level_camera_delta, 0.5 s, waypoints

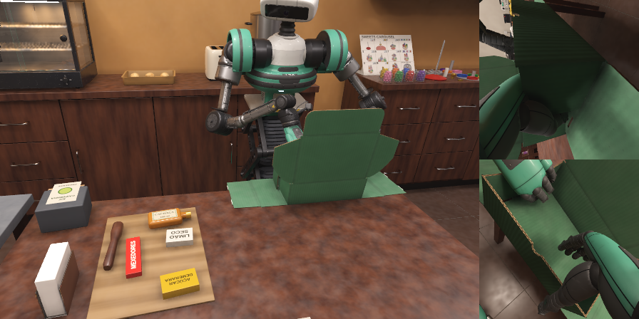R 215 505 1028, -9 98 16, 52 18 -83, 91, tips 15 -7 125, 21 100 126, 4 100 125, -13 99 122, -28 98 106. L 396 555 962, 8 74 -67, 99 0 13, 0, tips 16 -41 123, 22 -54 126, 4 -52 124, -12 -50 121, -27 -49 109. Base. Camera 1331, 1 44 90, 100 -2 0

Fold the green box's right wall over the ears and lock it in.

R429446483474469474480t500512500i500492500m500492500r500492500l500492503 L502511500501500499500t503469483i497519490m500508496r501504498l501501500 B500500500
